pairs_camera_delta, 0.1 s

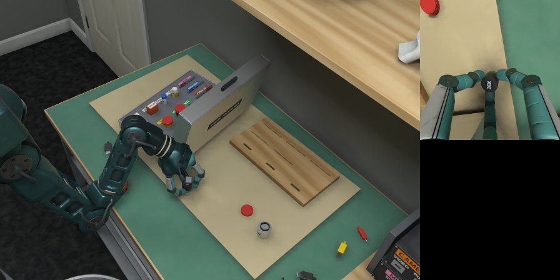R -64 124 1213, 22 66 72, -97 10 21, 26, tips 0 -20 153, 19 11 153, -20 11 153. Base. Camera 1900, 1 -67 -75

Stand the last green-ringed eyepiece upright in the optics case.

position x=+0 y=+0 z=+0 grip=-18 thumb thumb_x=+0 thumb_y=+11 thumb_z=-5 index index_x=-12 index_y=-7 index_z=-6 middle middle_x=+13 middle_y=-8 middle_z=-6 | base forward=+0 left=+0 turn_left=+0.0
